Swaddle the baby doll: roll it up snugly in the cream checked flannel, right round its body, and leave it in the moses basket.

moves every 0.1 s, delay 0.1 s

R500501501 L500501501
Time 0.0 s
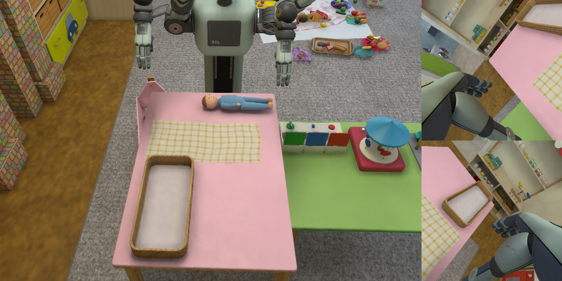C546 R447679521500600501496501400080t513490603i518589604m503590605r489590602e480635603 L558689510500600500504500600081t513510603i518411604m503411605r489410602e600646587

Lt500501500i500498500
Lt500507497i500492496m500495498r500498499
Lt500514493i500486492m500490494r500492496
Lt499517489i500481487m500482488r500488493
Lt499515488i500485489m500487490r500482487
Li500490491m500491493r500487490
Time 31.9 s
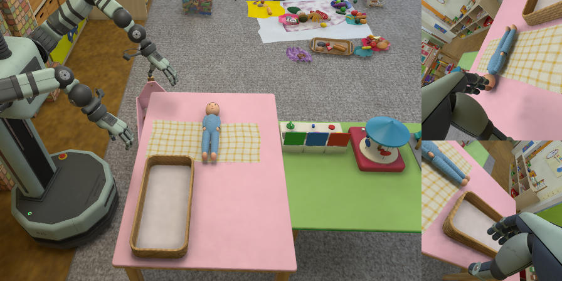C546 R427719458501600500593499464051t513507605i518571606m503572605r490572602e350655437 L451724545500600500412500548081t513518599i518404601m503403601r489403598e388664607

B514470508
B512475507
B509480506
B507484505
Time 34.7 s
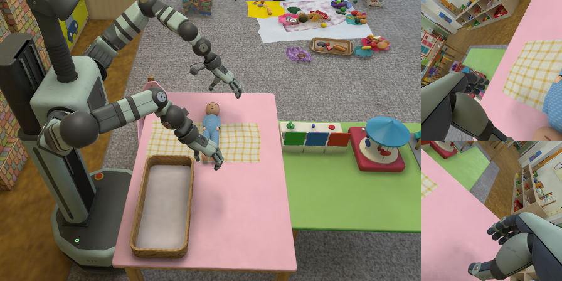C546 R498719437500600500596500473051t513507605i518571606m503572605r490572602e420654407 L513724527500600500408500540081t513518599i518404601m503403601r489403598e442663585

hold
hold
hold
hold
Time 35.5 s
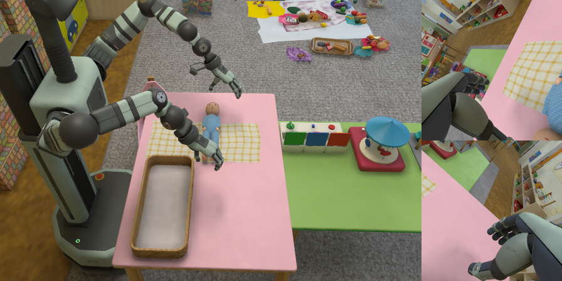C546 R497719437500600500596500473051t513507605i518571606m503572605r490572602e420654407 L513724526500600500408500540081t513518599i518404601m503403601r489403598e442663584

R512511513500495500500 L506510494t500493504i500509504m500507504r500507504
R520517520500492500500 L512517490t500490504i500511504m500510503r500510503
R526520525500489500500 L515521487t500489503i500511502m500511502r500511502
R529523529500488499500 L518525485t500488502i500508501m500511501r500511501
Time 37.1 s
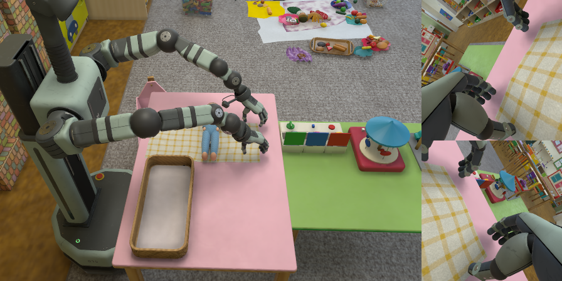C546 R539752477501600500595500531051t513507605i518571606m503572605r490572602e452684444 L542754515501600500407501537050t513492605i517430605m503429605r490428602e459685557

R499515500 L499512500
R499514499 L499511500
R498514500 L498510500
R498508500 L498506500
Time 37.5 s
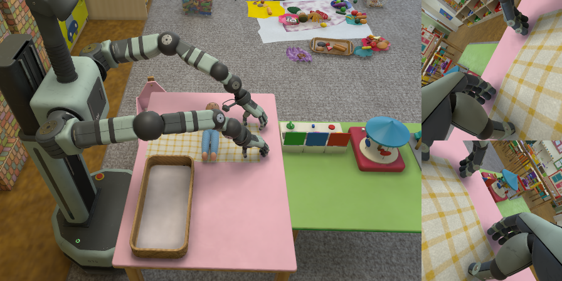C546 R540758478501600500595499531051t513507605i518571606m503572605r490572602e453688445 L542759515501600500407501537052t513493605i517429605m503428605r490428602e460688557

hold
hold
R498505499t501502500i500499500m500498500r500498500 L498505501t501498500i500502500m500502500r500502500
R496505498t501505500i500496500m500495500r500495500 L496505502t501495500i500506500m500505500r500505500
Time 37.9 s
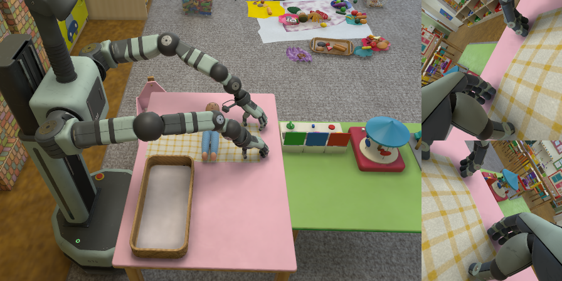C546 R540759478501600500595499531051t512507605i518571606m503572605r490572602e453689445 L542759515501600500407501537052t512493604i517429605m503428605r490428602e460689556

R495505498t501508500i500492500m500491500r500492500 L495505502t501491500i500509500m500509500r500509500
R495505498t500511500i500490500m500489500r500490500 L496505502t500489500i500511500m500510500r500510500
R495505498t500511500i500489500m500489500r500489500 L496505501t500489500i500511500m500511500r500511500
R496505498t501511500i500489500m500489500r500488500 L496505501t501489500i500512500m500511500r500511500
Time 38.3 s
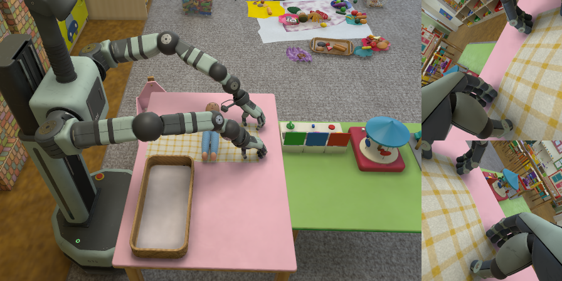C546 R538759478501600500595499531039t512513604i518565606m503563605r490565602e453688444 L541759516501600500407501537038t512487604i517437605m503436605r490436602e460688558

R497505498t501511500i500488500m500489500r500488500 L496505502t501490500i500511500m500512500r500512500
R497505498t501511500i500493500m500494500r500495500 L497505502t501489500i500505500m500505500r500505500
R496505499t500507499i500497499m500499499r500495500 L497505502t501490500i500504500m500505500r500505500
R496505499t501513496i500491497m500495498r500494500 L496506502t501489497i500506498m500503499r500506500
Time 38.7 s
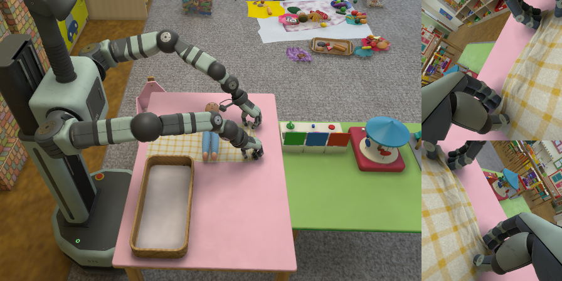C546 R537759477501600500595499531017t513521605i518552606m503551606r490552602e453687442 L539759516501600500407501537017t512478605i517449605m503449605r490448602e459687559

R496505498t503523491i499485494m500491497r500491500 L496506502t503479492i500514495m500508497r500508500
R496505498t504528487i499481492m500489496 L497505501t504472487i499518493m501511496r500508500
R496503498t503520490i499487494 L496504502t503478490m501508497
R495503497t503519491i500486494 L495504503e500502505
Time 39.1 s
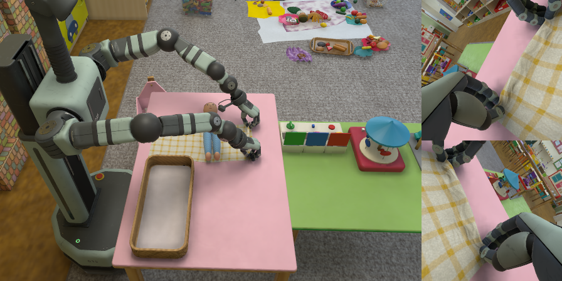C546 R536759477501600500595499531000t513534601i517545603m503544603r489544603e452686441 L538759517501600500407501538000t514467602i518456604m503454604r489455603e459687561

R495503496r500499500 L495504502t502483492i498512495m500505498r500502500
R495503496t503516493i501486495m501496499r500498500 L495504503t501488495i498510496m500504499r500502500
Rt503513495i502487496 Lt501493498i499508498m500503500
Rt502509497i502489497m501497500r500498500 Lt501496499i500506499m500502500
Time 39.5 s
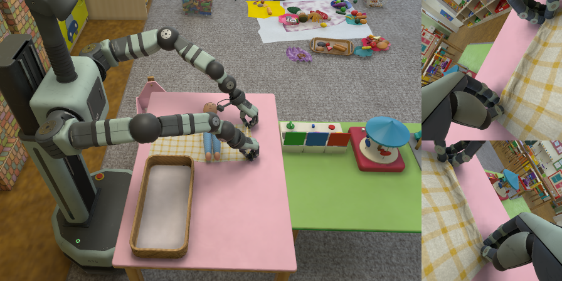C546 R534759477502600501595498531000t512536601i514546604m503544603r490542603e452685439 L537759517501600499407502538000t513466602i517455604m504456604r489459603e459686563

Rt501505499i502492498r500498500 Lt501498500i500505499r500502500
Rt501503499i501493498m500498500r500498500 Lt500498500
Rt500501500i500495499r500498500 L498505502t500499500i500503499m500501500
Lt500498500
R498503499t500503499i499495498 L498504502t500495498i500505498m500502499
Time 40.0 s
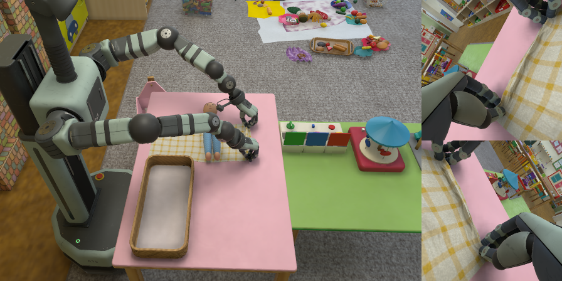C546 R534759477502600501595498531000t513533603i518544605m504542604r489539603e452684439 L537759517502600499407502537000t513468604i518456605m504456605r489461603e459686563

R497501499t500504499i500494498 L497502502i499506498m500503499
R495496499e499498496 L495497501t500494498
R492490500 L492491500
R489484502 L489484498
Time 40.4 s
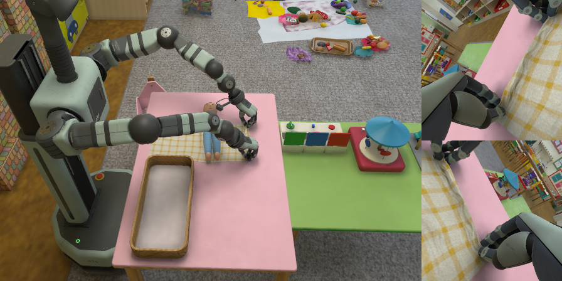C546 R533758477501600500595499531000t513533603i518543605m504542604r490539603e452684438 L536758517501600500407501537000t513468604i517457605m504457605r489461603e459685564

R488481503 L488480498
R489484503 L489483499
R492488503m500499500 L492488498
R496495501 L496495499
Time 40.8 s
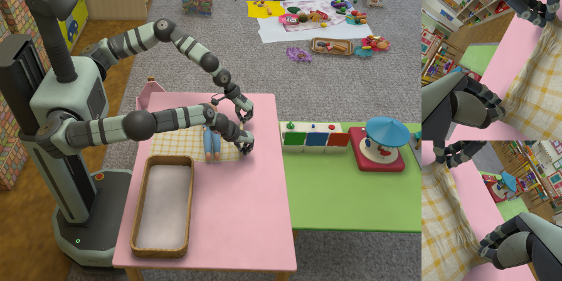C546 R529751478501600500595499531000t513533603i518543605m504542604r490539603e449678436 L532750517501600500407501537000t513468604i517457605m504457605r489461603e456680567

L498499500
hold
Rt501505498
R498500500
hold
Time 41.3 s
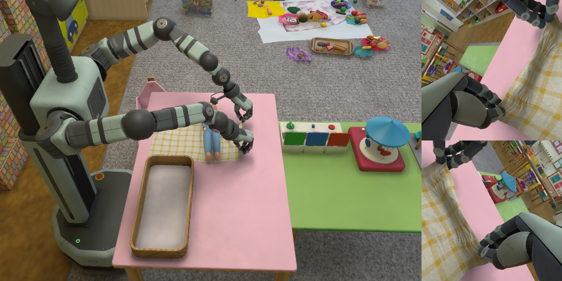C546 R529750478501600500595499531000t513533603i518543605m504542605r490539603e449677435 L531750516501600500407501537000t513468604i517457605m504457605r489461603e456678567

L499500500
hold
Rm500499500
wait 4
R493493500 L492492501
R486484500 L484483501
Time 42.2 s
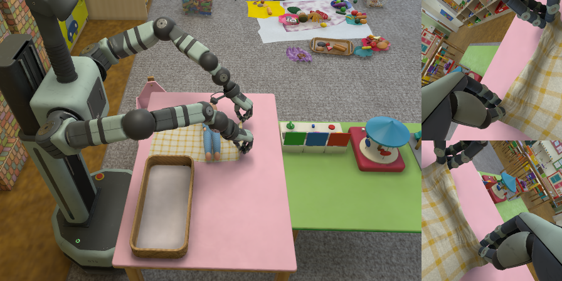C546 R528749478501600500595499531000t513533603i518542605m504541605r490539603e448675435 L531749516501600500407501537000t513468604i517457605m504457605r489461603e455677568

R476475501 L474475501
R467472502 L466472501
R460476502 L459476502e483481521
R455484502 L454485502e484486522
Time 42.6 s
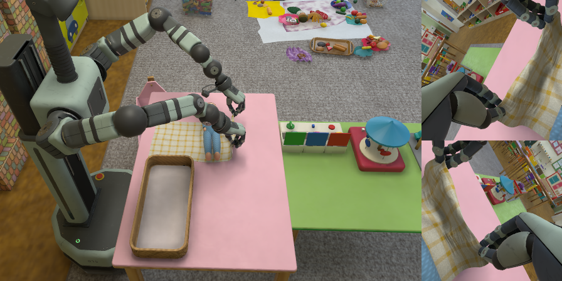C546 R519740479501600500595499531000t513533603i518542605m504541605r490539603e444667430 L521740517501600500407501537000t513468604i517457605m504457605r489461603e451670573

R454495502 L453496502
R453505502 L453505502
R457516502 L460515502
R462523502 L468520501
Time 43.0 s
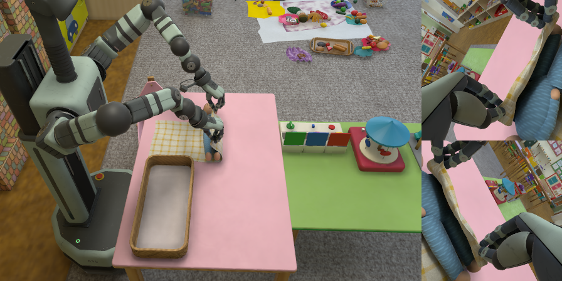C546 R500737480501600500595499530000t513533603i518542605m504541605r490539603e436660423 L501736518501600500407501537000t513468604i517457605m504457605r489461603e444665583

R475524501e503507495 L477520501
R485521501500499501500 L483518501
R493512501 L491510500
hold
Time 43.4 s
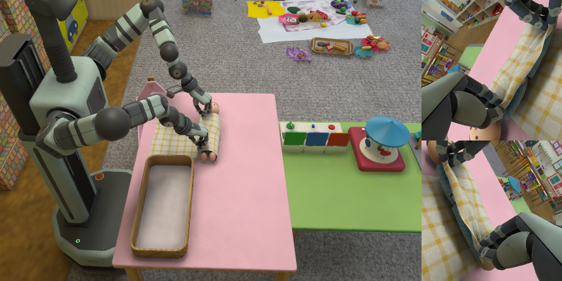C546 R488746481501600500595499531000t513533603i518542605m504541605r490539603e437662421 L491744519501600500407501537000t513468604i517457605m504457605r489461603e444667585

hold
hold
hold
hold
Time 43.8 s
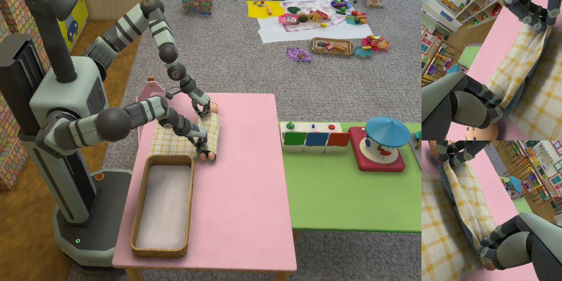C546 R487747481500600500595499531000t513533603i518542605m504541605r490539603e437662421 L490745519501600500407501537000t513468604i517457605m504457605r489461603e444667585

hold
hold
hold
R496500500t500503499i499497499m500501500r500502500 L496500500t500496499i500503499m500500499r500498500
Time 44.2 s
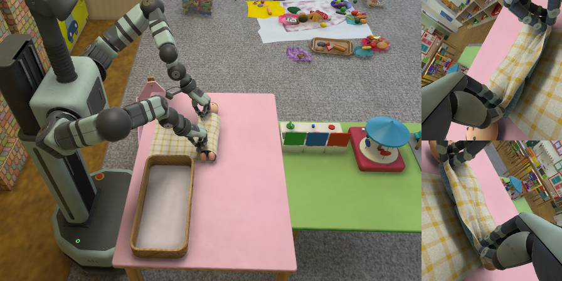C546 R488747481500600500595500531000t513533603i518542605m504541605r490539603e437662421 L490745519501600500407501537000t513468604i517457605m504457605r489461603e444667585

R493499500t500493501i500509501m499512501r499511501 L493500500t500506500i501492501m500489501r499487502
R492498500500500499500t500480502i500520501m500522501r498526502 L492499500t500519501i500482501m500481501r499473501
R492497500t500475501i500529500m500523500r499531500 L492497500t500525501i500473500m500478501r499474500
R490493500i500522499r500522499 L489492500r501478498
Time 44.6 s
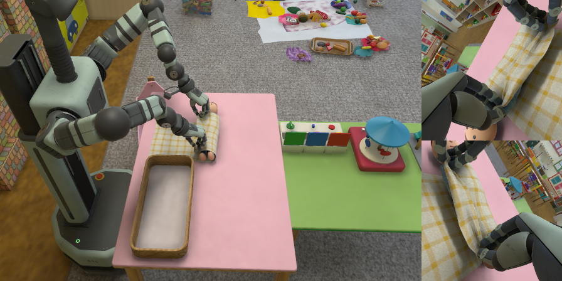C546 R485746481501600500595499531011t513527604i518549606m503551606r489549604e436661421 L488745519501600500407501537012t513473604i518450606m504448605r488450604e443666586

R487489500m500512500r502510498 L487488500i500487499m500488500
R485486500t500496500m500507500r501504499 L486486500
R487487500 L487487500
R493492500 L492492501
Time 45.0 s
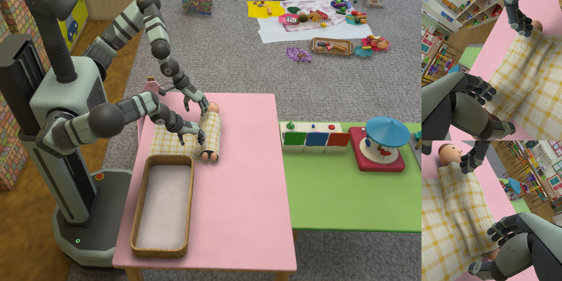C546 R480741481501600500595499531051t513507604i518571605m503571605r489571603e432656420 L482739519501600500407501537052t513493605i518429605m503429606r489428602e439662587

hold
hold
hold
hold
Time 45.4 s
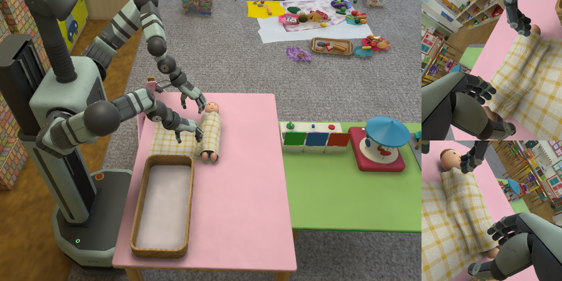C546 R479739481501600500595499531052t513507605i518571605m503571605r489572602e431656420 L481738520501600500407501537052t513493605i518429605m503429606r489428602e438661587

L498500499 B499500500
B492500500
B477500500
B462500500
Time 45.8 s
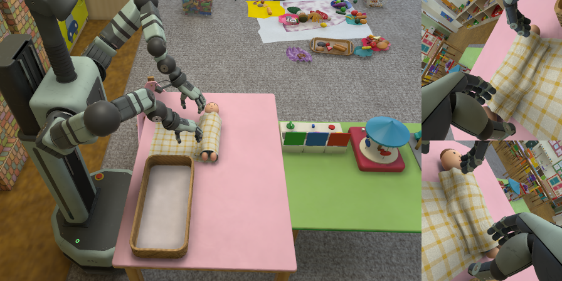C546 R478740481501600500595499531052t513507605i518571605m503571605r489572602e427656420 L480738519500600500407500537053t513493605i518429605m503429606r489428602e434661587

B453500501
B452500501
B460500500
R512505502 B474500499
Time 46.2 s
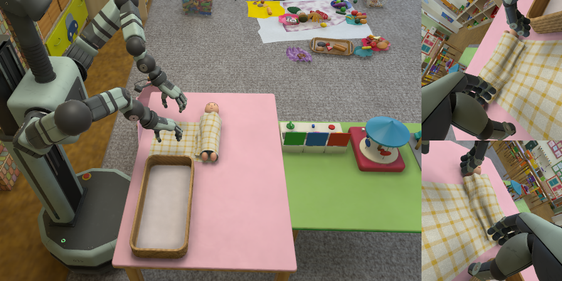C546 R452737482503600500595497532052t513507605i518571605m503571605r489572602e408656421 L454735521503600500407503537053t513493605i518429605m503429606r489428602e415661588

hold
hold
hold
hold
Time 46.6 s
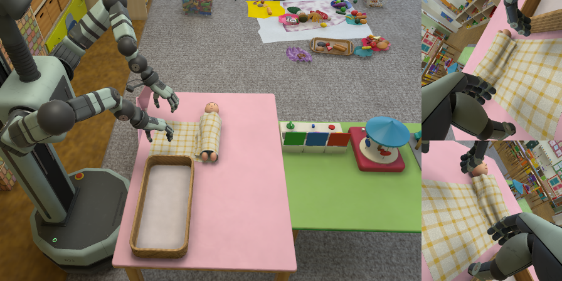C546 R453740483501600500595499531052t513507605i518571605m503571605r489572602e407658422 L455738521500600500407500537053t513493605i518429605m503429606r489428602e414663588

hold
hold
hold
hold
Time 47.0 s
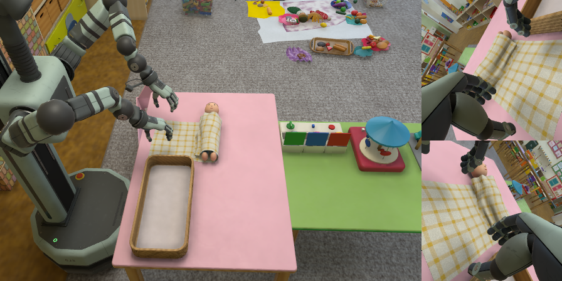C546 R452739483502600500595498531052t513507605i518571605m503571605r489572602e407657421 L454737521501600500407501537053t513493605i518429605m503429606r489428602e414662588

hold
hold
R497510500500501500500 L498511500500501500500
R493520500500502500500 L494522499500502500500
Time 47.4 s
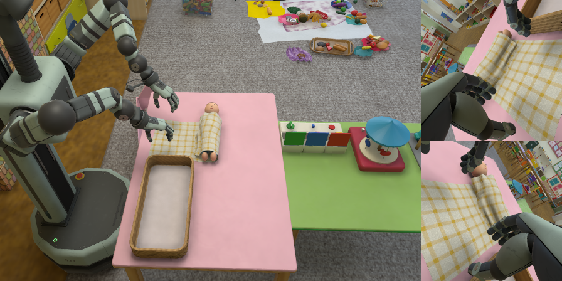C546 R452739483502600500595498531052t513507605i518571605m503571605r489572602e407658422 L454737521501600500407501537053t513493605i518429605m503429606r489428602e414663588

R490528500500503501500 L492530498500502501500
R490530500500503501500 L491533498500503501500
R493525501 L494528499
R497520501 L497521499
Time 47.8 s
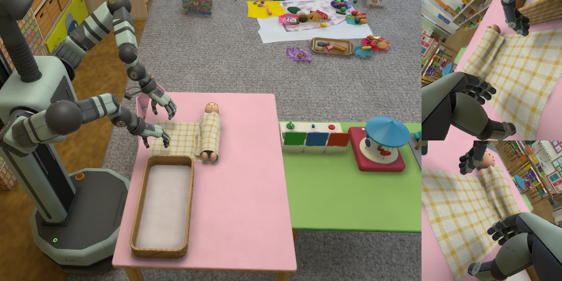C546 R448749483501600500596499528052t513507605i518571605m503571605r489572602e411661424 L451748521500600500408500540053t513493605i518429605m503429606r489428602e417667588

R499517500 L500517499
R500517500 L501518499
R502516500 L502517500
R502515500 L502515500
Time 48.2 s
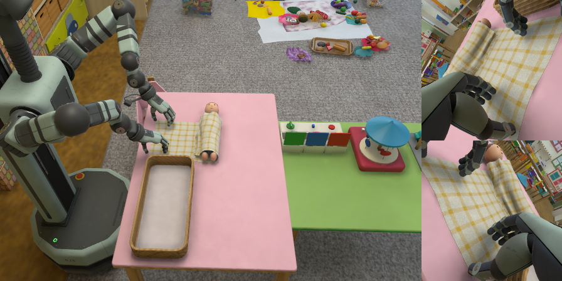C546 R446756483501600500596499528052t513507605i518571605m503571605r489572602e414665426 L449756521500600500409500541053t513493605i518429605m503429606r489428602e420671587

R501510500 L501510500
R501507499 Lt500499500m500499500e499501502
hold
Lt501499500
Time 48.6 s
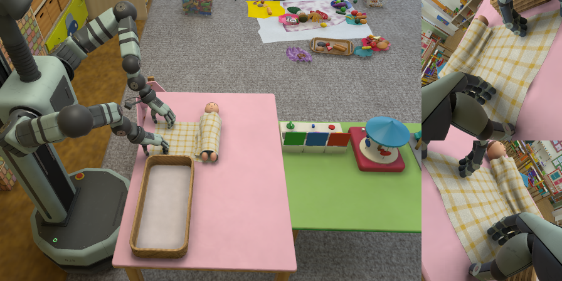C546 R446759483501600500596499528052t512507604i518571605m503572605r489572602e416666427 L449759520501600500409501541052t512493604i518429605m503429605r489428602e422674587

Rt501503500i500498500m500498500r500498500 Lt501497500i500501500m500502500r500502500
R503506499t501506500i500494500m500495500r500495500 L503506500t501494500i500505500m500505500r500505500
R504506500t501510500i500491500m500492500r500492500 L504506499500500500500t501491500i500508500m500509500r500508500
R505506500500500499500t501513500i500489500m500489500r500490500 L505506499t501487500i500511500m500511500r500510500
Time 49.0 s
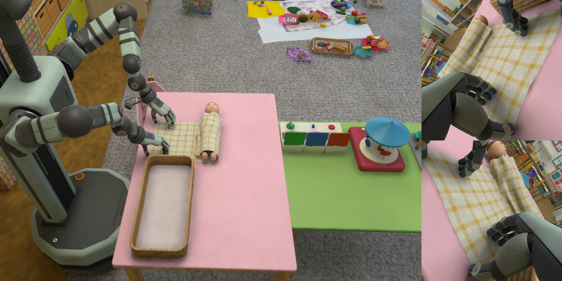C546 R447759483501600500596499528049t512506604i518568605m503569605r489569602e416666427 L450759520501600500409501541050t512493604i518431605m503431605r489431602e422674587

R505506500i500488500m500488500r500489500 L505506499i500512500m500512500r500511500
R506506500t501512500i500488500m500489500r500488500 L505506499500500500500t501488500i500512500m500512500r500512500
R507507500t501512500i500489500m500489500r500488500 L505506499t501489500i500512500m500511500r500512500
R506507500501501499500t500512500i500495500m500495500r500494500 L505506499500500499500t501489500i500506500m500505500r500505500
